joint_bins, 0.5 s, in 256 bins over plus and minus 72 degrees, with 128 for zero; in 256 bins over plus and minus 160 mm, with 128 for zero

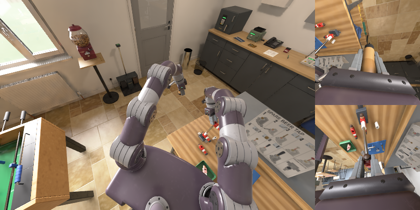R joints -15 66 5 59 157 -80 -31, 511 -159 272, -33 -48 -82, 83 -56 0, 22. L joints 0 53 5 66 23 45 -69, 633 124 327, 21 -28 -94, 81 59 0, 31. Torso joints 941. Base. Camera 11 34 959, 53 27 -80, 44 -90 0

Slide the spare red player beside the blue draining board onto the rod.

128 140 129 120 128 133 130 0 128 128 128 128 128 128 128 58 128 128 128 128
